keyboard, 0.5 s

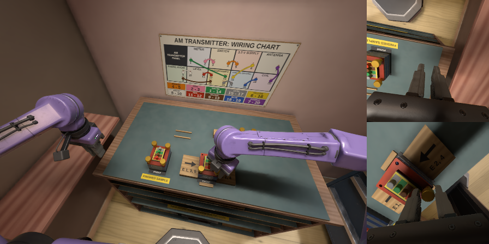R 135 555 239, 0 100 0, 67 0 -74, 30. L -310 461 270, 0 100 0, -98 0 19, 17. Base. Head 5 48. Camera 663, 0 74 67, 100 0 0

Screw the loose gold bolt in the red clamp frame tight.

R> q64
